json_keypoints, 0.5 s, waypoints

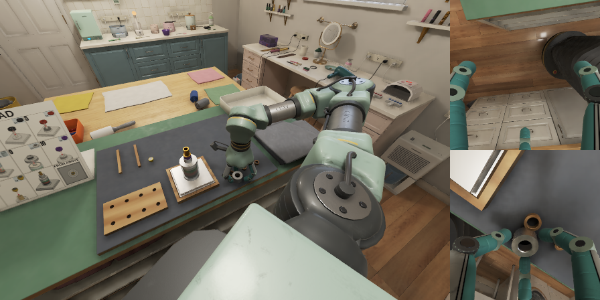R 278 -387 40, 0 0 -100, -23 -97 0, 46, tips 0 -31 147, 27 15 147, -27 15 147. L 367 355 261, 0 0 -100, 0 -100 0, 142, tips 0 82 147, 71 -41 147, -71 -41 147. Base. Head -51 45. Camera 75 -63 552, 45 -55 -71, -77 -63 0
{"right": {"points": [278.1, -387.5, 160.3, 285.1, -355.0, 40.4, 270.2, -419.3, 40.3], "thumb": [0.0, -30.8, 146.9], "index": [27.0, 15.3, 146.7], "middle": [-27.2, 15.4, 146.9]}, "left": {"points": [367.5, 354.9, 380.9, 367.3, 273.6, 261.1, 367.4, 435.7, 260.8], "thumb": [0.0, 82.0, 146.6], "index": [71.1, -41.0, 146.5], "middle": [-71.1, -41.0, 146.5]}, "base": [0.0, 0.0, 0.000], "head": [-0.886, 0.786]}

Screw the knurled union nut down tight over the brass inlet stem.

{"right": {"points": [279.7, -387.2, 159.1, 283.7, -367.6, 39.2, 274.8, -406.0, 39.1], "thumb": [0.0, -21.9, 146.9], "index": [17.1, 9.5, 145.9], "middle": [-19.0, 11.0, 145.8]}, "left": {"points": [367.6, 355.0, 380.8, 367.4, 273.7, 261.0, 367.5, 435.8, 260.7]}}
